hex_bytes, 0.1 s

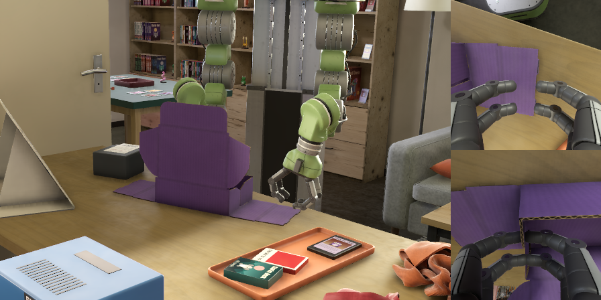R -141 479 1590, -17 92 -35, 89 -1 -45, 0, tips 18 -10 130, 18 5 129, -18 6 128, -18 -5 129. L 175 488 1432, -23 97 11, 86 26 -43, 25, tips 19 20 130, 18 -20 130, -18 -20 130, -18 20 131. Base. Camera 1283, 1 24 97, 100 -2 0

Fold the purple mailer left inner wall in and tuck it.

800800800800800800FFF8008008008008008008008008008008008007FE7F4803800800800CDE800800800800800800800800800800800800800800800
